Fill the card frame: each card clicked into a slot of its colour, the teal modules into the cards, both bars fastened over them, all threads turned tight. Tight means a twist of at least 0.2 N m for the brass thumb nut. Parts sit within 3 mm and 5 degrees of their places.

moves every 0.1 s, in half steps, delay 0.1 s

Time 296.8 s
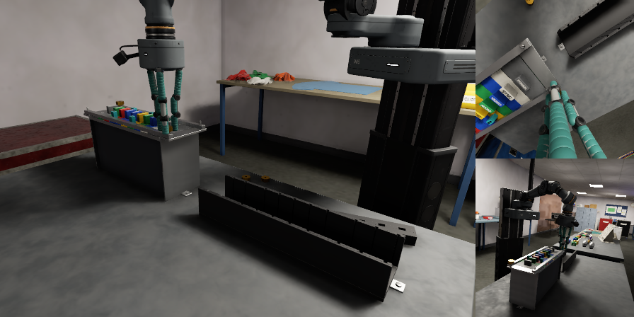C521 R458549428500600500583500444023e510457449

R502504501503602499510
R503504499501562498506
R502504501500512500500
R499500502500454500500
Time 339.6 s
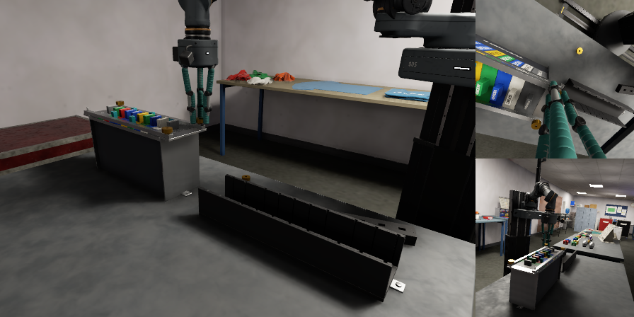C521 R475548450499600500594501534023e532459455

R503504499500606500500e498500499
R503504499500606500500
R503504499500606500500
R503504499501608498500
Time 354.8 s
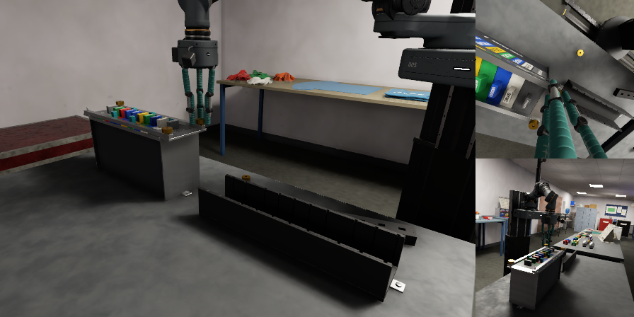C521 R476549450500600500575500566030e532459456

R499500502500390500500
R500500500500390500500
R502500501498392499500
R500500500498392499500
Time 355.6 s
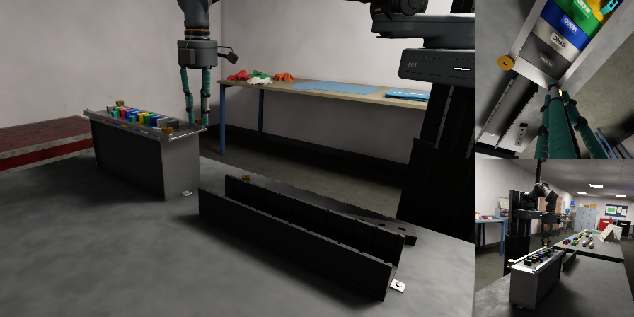C521 R475549450500600500427500569030e532461457

R502500501500390500500
R500500500500390500500
R500500500500390500500
R500500500501390498500
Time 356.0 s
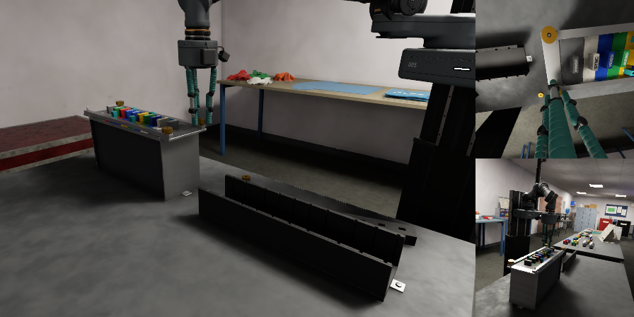C521 R475549450500600500400500493030e532461458

R500500500501390498500e499512502
R500502500498392499500
R500500500498398499500
R500500500500436500500
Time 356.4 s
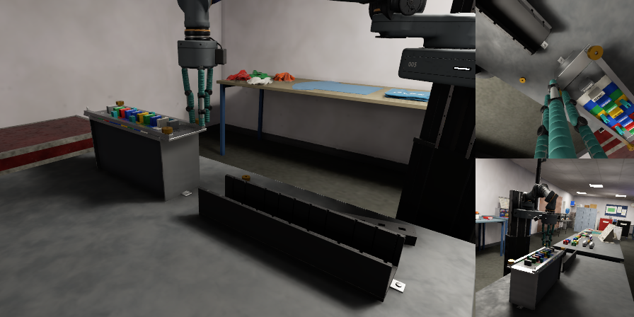C521 R476549450500600500438500422030e532462459

R501500498500478500500
R500500500
hold
R500500500500500500500
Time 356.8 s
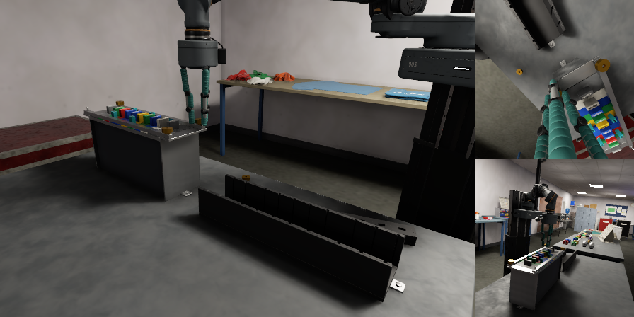C521 R476549450500600500454500411030e532462459

R500500500500500500492
R500500500500504500500
R500500500500514500500
R502500501500550500500
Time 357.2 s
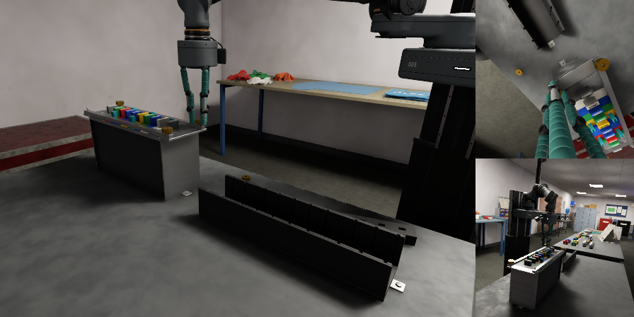C521 R475549450500600500451500413025e532462459

R502500501500588500500
R502500501500606500496
R502500501500610500500e499500502
R502500501500610500500
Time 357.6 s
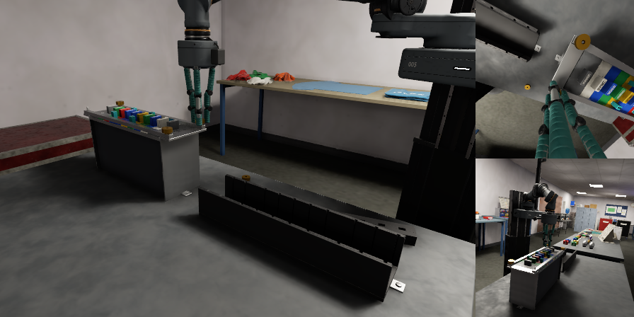C521 R475549450500600500408500460024e532462459

R502500501500610500500
R501500498501610498500
R501500498501610498500
R503500499502610501500e502498501
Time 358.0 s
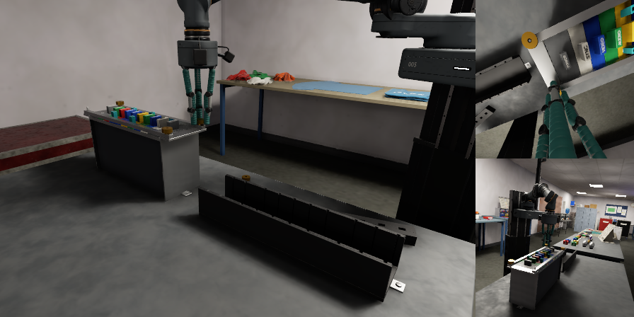C521 R475549450500600500409500541024e532462458

R502500501502610501500
R502500501500608500500
R500498500500610500500
R501498498500610500500
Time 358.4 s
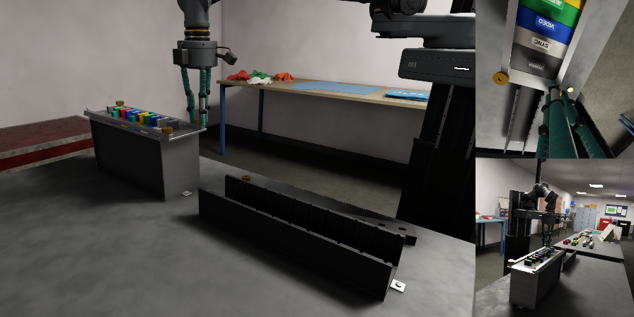C521 R475549450500600500469500595024e532462458

R502498501500610500500
R502498501502610501500
R502498501502610501500
R503498499502610501500
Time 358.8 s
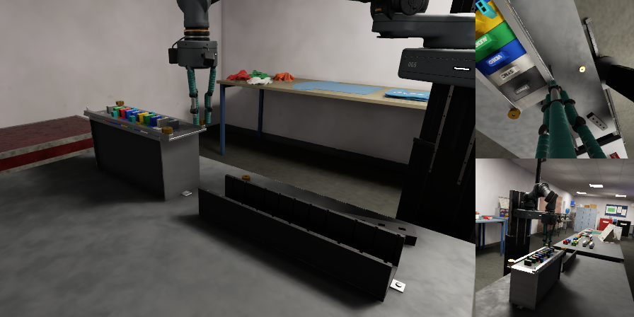C521 R475549450500600500550500586024e532461457

R502498501502610501500
R502498501502608501500
R502498501502610501500
R503498499502610501500
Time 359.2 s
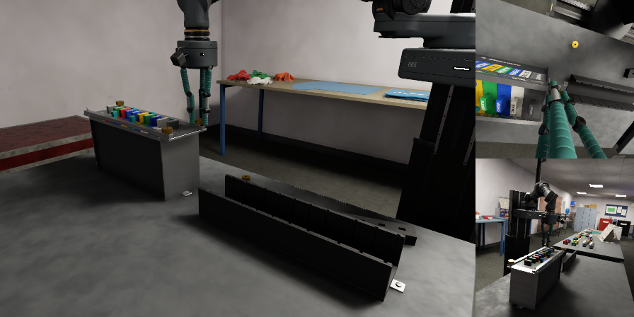C521 R475549450500600500598500521024e532460456

R503498499502608501500e497500501
R503498499500610500500
R502498501500610500500
R503498499500610500500
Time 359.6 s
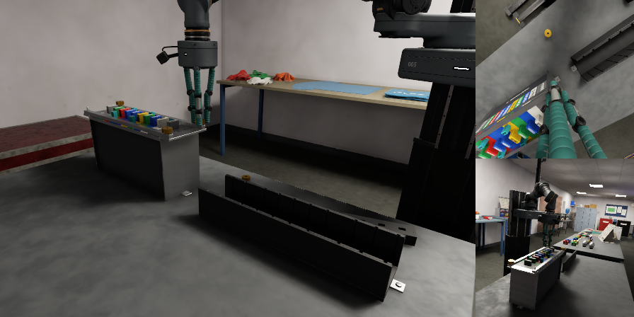C521 R475549450500600500581500442024e532459456

R503498499502610501500
R503498499503610499500
R503498499501602498510
R503498499500560500506
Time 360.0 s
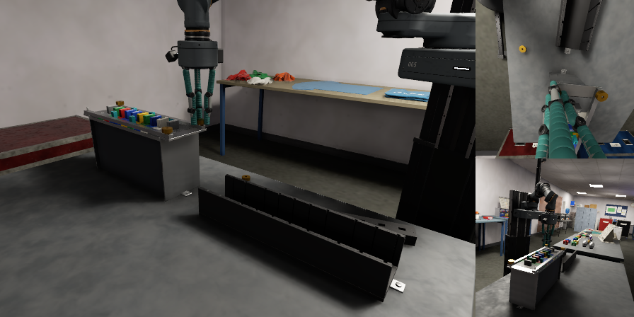C521 R475549450500600500512500401024e532459454

R503498499500510500500
R500498500500452500500
R499500502500410500500
R499502502500392500500
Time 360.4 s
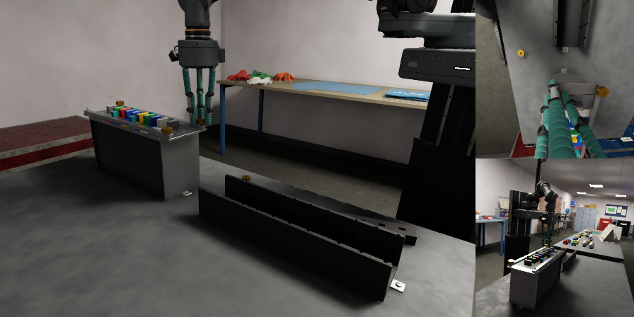C521 R476549450500600500520500402030e532459454

R500500500500390500500
R500500500500390500500
R500500500498390499500
R500500500499390497500
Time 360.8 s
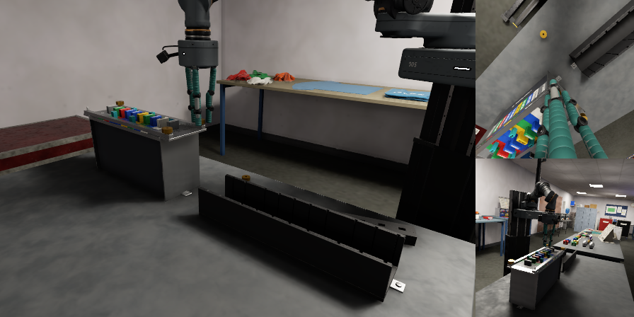C521 R476549450500600500591500459030e532459455

R500500500500392500500
R498500499500390500500
R499500502498392499500
R500500500498390499500
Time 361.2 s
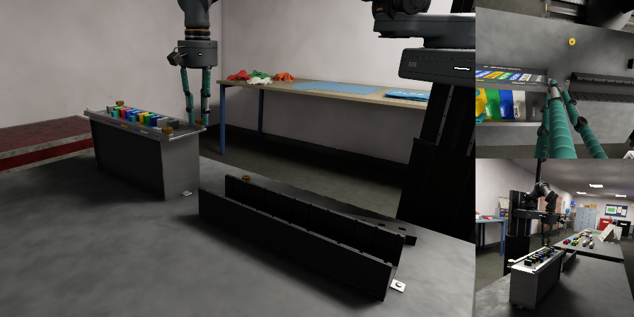C521 R476549450500600501596500530030e532460456

R499500502498390499500
R500500500500390500500
R502500501500390500500
R501500498498390499500
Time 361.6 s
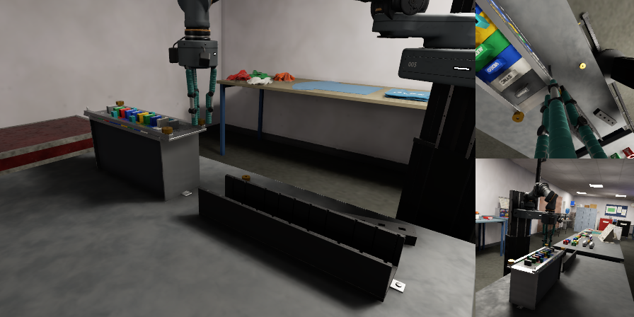C521 R476549450500600500533500594030e532460457

R500500500499390497500
R500500500501392498500
R500500500500390500500
R502500501498390499500
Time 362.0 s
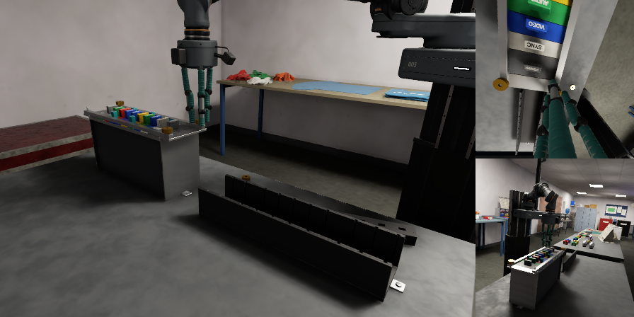C521 R475549450500600500462499592030e532461457

R502500501498390499500
R500502500500390500500
R500502500500392500500
R500500500501392498500
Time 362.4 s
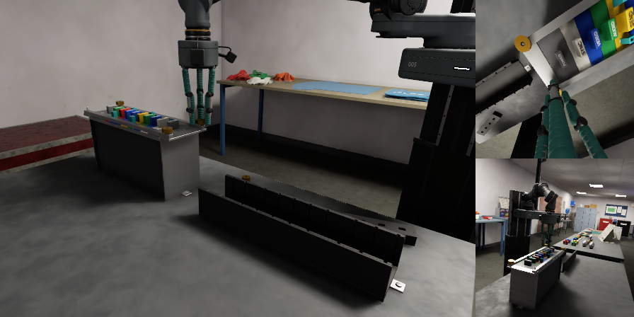C521 R476549450499600500403499523030e533461458

R500498500501392498500
R500500500498390499500
R500500500498390499500
R500500500500390500500e502508505
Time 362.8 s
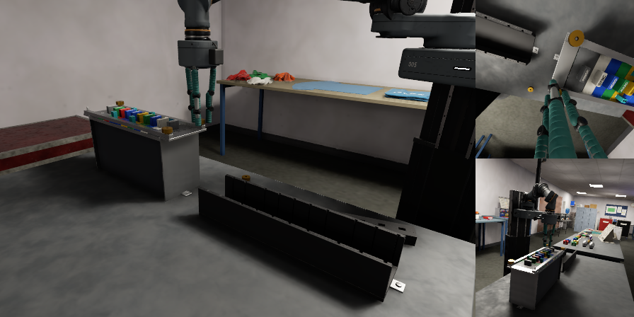C521 R476549451500600500417500444030e532462459

R499500497500398500500
R500500500500438500500
R500500500500478500500
R500500500
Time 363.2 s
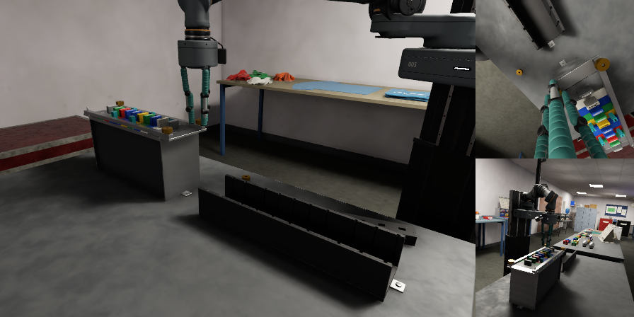C521 R476549450500600500454500411030e533462459

hold
R499500502500502500470
R500500500500504500500
R500500500500504500500
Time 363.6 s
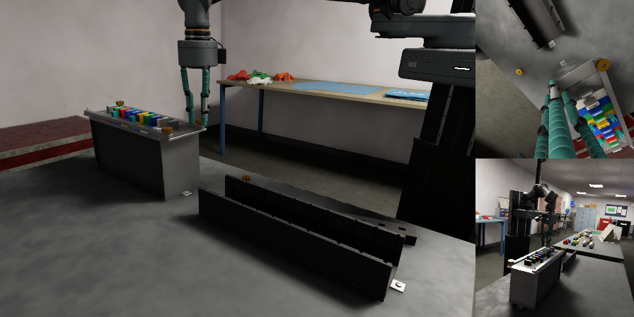C521 R476549451500600500453500412028e533463459

R501498498
R500496500500510500500
R500496500500546500500
R502496501500584500500
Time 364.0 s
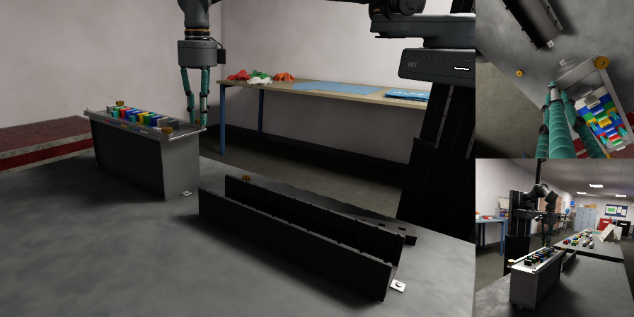C521 R475549450500600500445500416024e533462459

R502496501500602500500
R502496501500606500500
R500496500502606501500
R500496500502606501500
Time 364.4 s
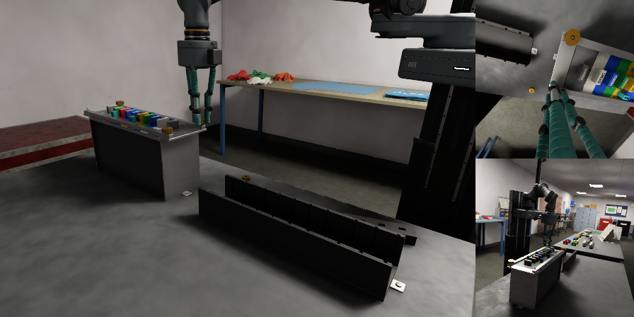C521 R475549450500600500401500487023e532462458

R502496501502606501500e500498500
R502496501502604501500
R502496501502604501500
R502496501502606501500
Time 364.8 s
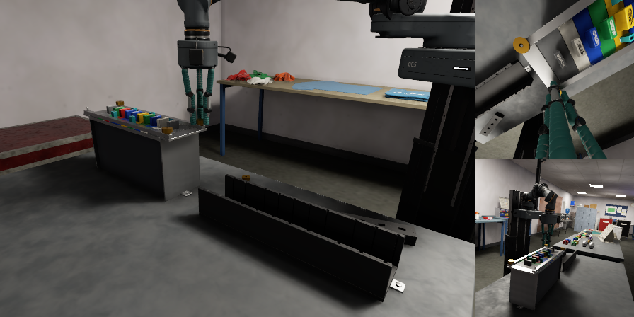C521 R475549450500600500421500562023e532461458

R501496498502606501500
R502494501502606501500
R502494501502606501500
R502494501502606501500e499502502
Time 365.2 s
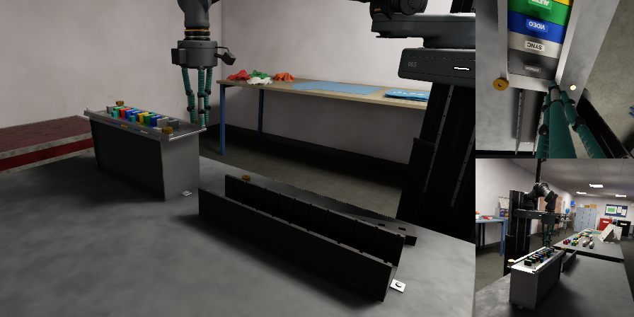C521 R475549450500600499480500598023e532460458

R502494501502606501500
R502494501502604501500
R503494499502606501500
R503494499502606501500
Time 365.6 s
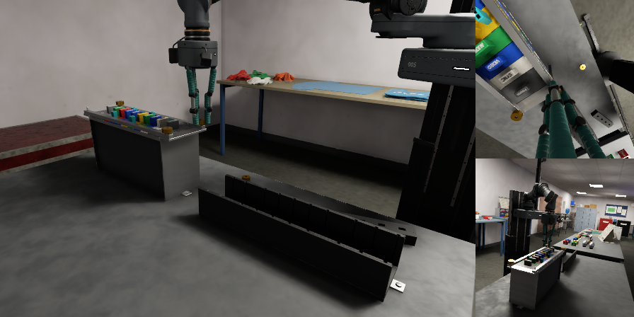C521 R475549450500600500564500577023e532460458

R503494499500608500500
R502494501500610500500
R503494499500610500500
R503496499502612501500
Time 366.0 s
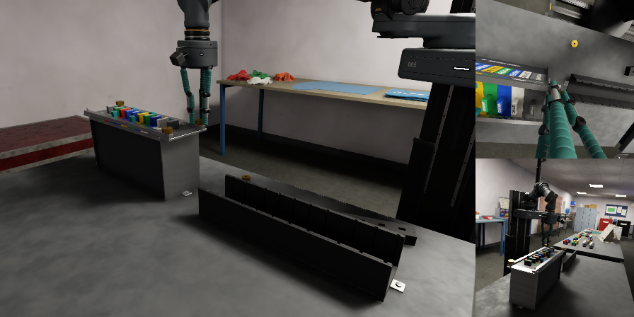C521 R475549450500600500598500519025e532460457

R503496499502612501500
R503496499500608500500
R502496501500610500500
R502496501500606500500
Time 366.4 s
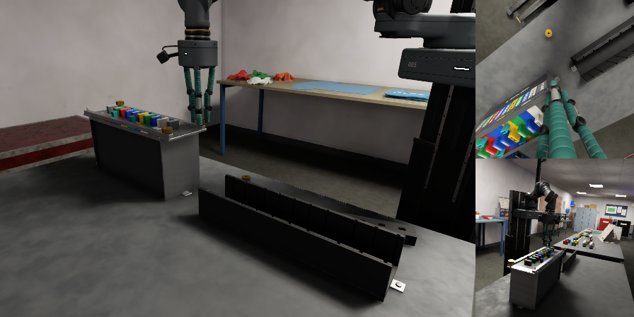C521 R475549450499600500583501444025e532459455

R501496498500568500500
hold
hold
hold
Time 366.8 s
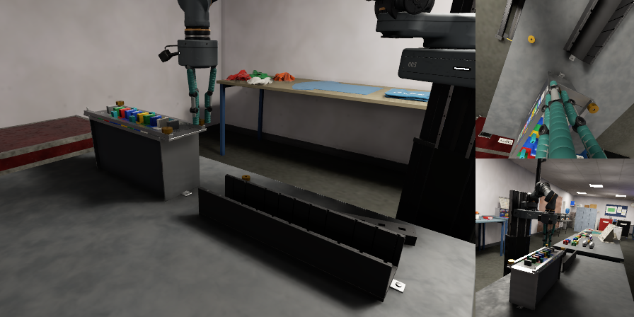C521 R475549450500600500555500416024e532459454

hold
hold
R503496499
R503494499
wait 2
R503494499500504500510
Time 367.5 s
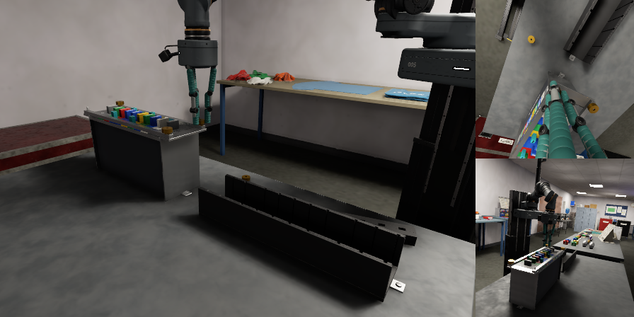C521 R475549450500600500555500416024e532458454

R503494499500504500507
R503496499
hold
R500502500501476498500
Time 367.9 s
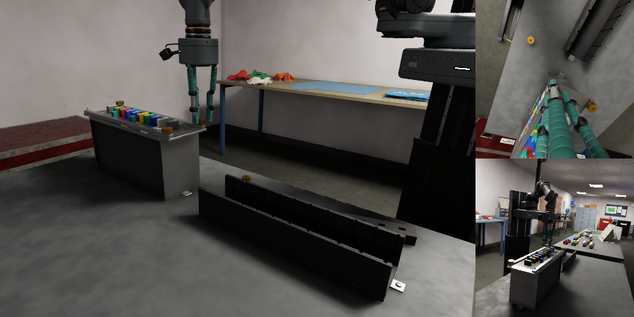C521 R476548450499600500553500415031e533458454

R500502500501434498500
R500500500500406500500
R499500502498396499500
R499500502498394499500
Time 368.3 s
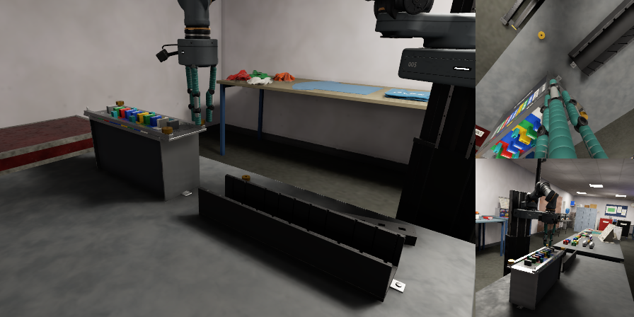C521 R476548450500600500583500445031e532459455

R499502502500394500500
R500500500500396500500
R500498500498396499500
R500500500498396499500
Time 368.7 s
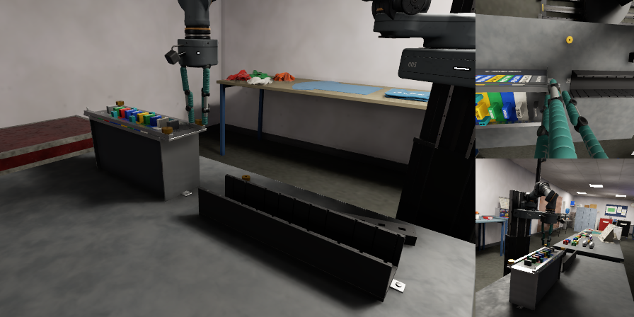C521 R476548450500600501598500521031e532459456

R500500500498396499500
R502486501500420500500
R502464501500462500500
R511458501501486498511
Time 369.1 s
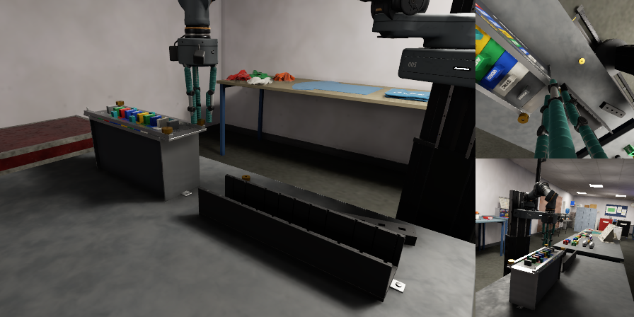C521 R476547450500600500559500581031e533458457

R522472504501484498500
R529490505500474496500
R526496506501468494500
R526500506503466495500
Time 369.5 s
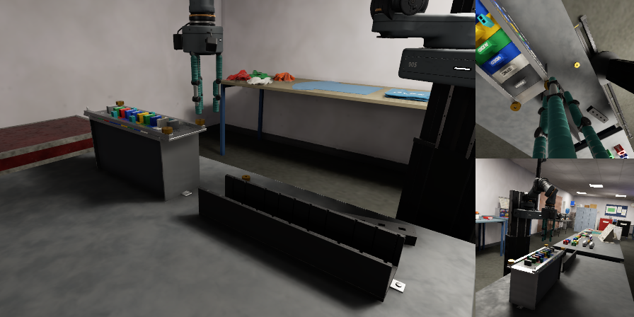C521 R480541451501600501546499589042e535451458

R531500504503464495500e513480506
R535500506503464495500e513480509
R535498510503464495500
R534500508501464494500
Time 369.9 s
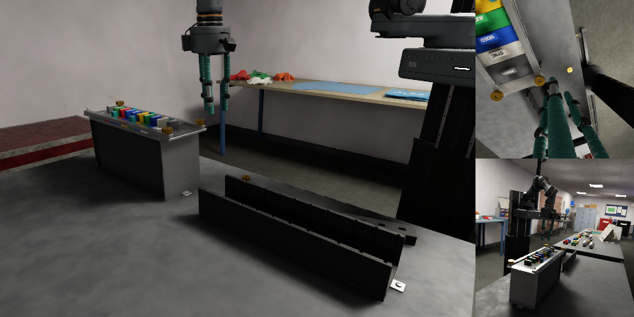C521 R487541453504600504517495599042e539445459

R533500505501464494500
R535500506503464495500
R535500506503464495500
R534498508503464495500
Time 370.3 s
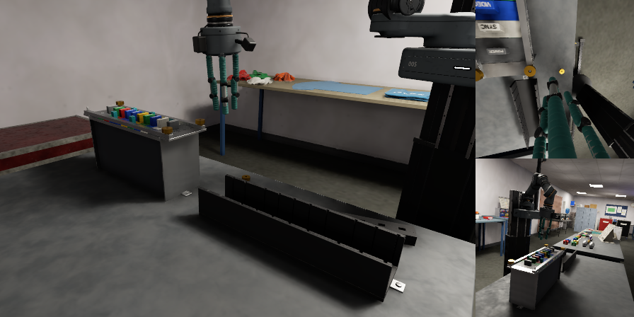C521 R493541454506600506492494599042e541441460

R534498508503464495500
R532502507501464494500
R530506508501466494500
R528528507502472496500
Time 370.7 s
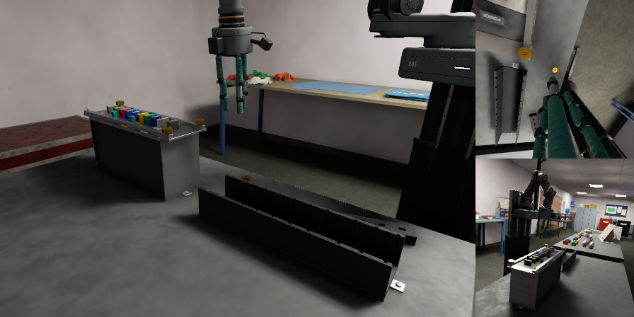C521 R501541456507599510464493593042e545437460

R522560509501482498500
R518586513
R512600512
R509604513500500500500
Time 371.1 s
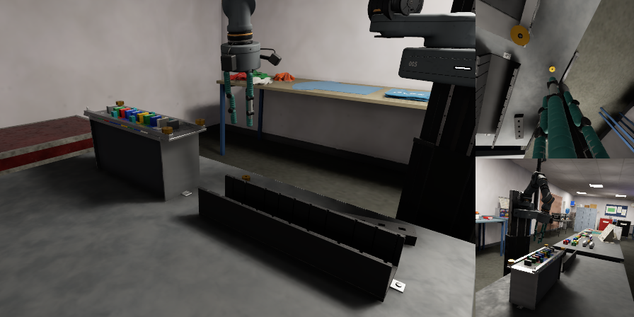C521 R506553458507599512451493587042e543441460

R509604513
R507596512
R505584509
R504564506
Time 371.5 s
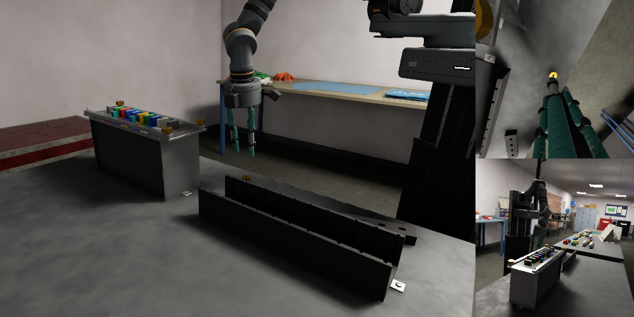C521 R507575461508599512451493587042e537456460

R502542505
R502524505
R501510503
R500504500
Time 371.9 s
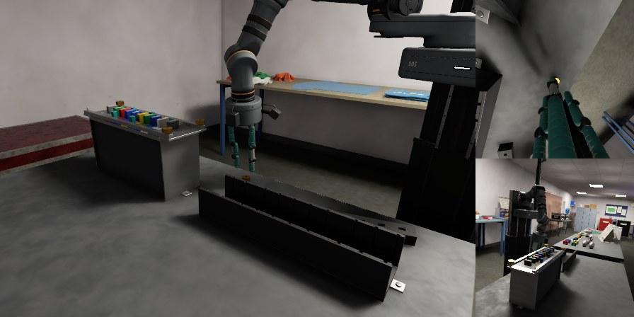C521 R508586462507599512451493587042e535464460

hold
R500500500
hold
hold
hold
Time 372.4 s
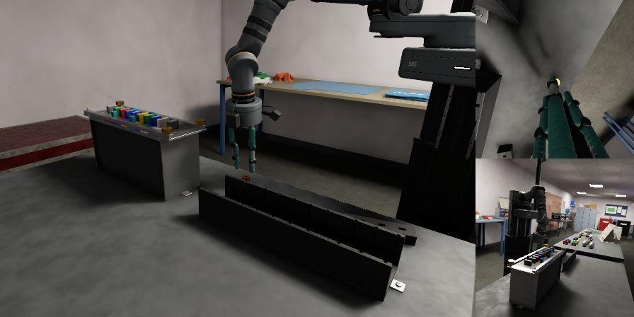C521 R508586462507599512451493587042e535464460

hold
R499502502
hold
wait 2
R498524504500500500494
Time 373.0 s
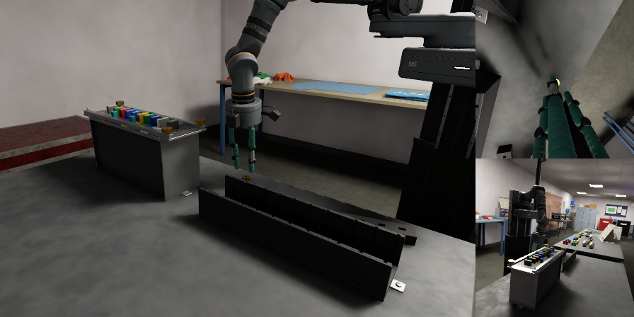C521 R508586462507599512451493587042e535464461

R497548510
R499554511
R499544506
R501526503
